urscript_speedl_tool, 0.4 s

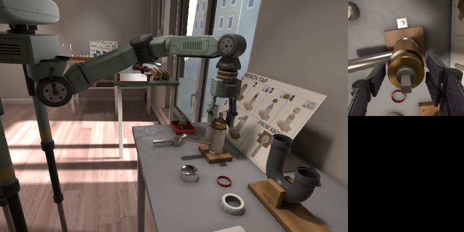R 177 264 652, 0 100 0, 99 0 15, 58. Base. Camera 402, 2 37 93, 100 -7 0

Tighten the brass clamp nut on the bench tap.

speedl(in_tool([0.000, 0.000, 0.000, 0.00, 0.00, -0.01]), a=5)
rq_move(234)
set_base([0.000, 0.000, 0.000])
